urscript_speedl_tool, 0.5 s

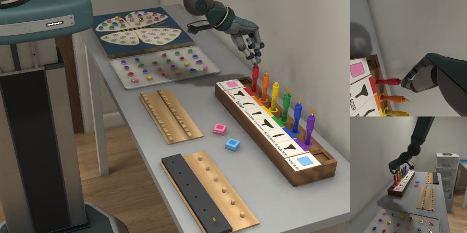R 217 600 1201, 41 85 -34, 75 -10 65, 0, tips 15 42 124, 16 55 125, 7 45 62. Base. Camera 747, 0 55 84, 100 1 0

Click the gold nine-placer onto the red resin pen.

speedl(in_tool([-0.003, 0.002, 0.001, 0.17, 0.42, 0.42]), a=5)
rq_move(255)
set_thumb([0.000, -0.006, 0.001])
set_index([-0.002, 0.005, 0.002])
set_middle([0.000, 0.000, 0.000])
set_base([0.000, 0.000, 0.000])
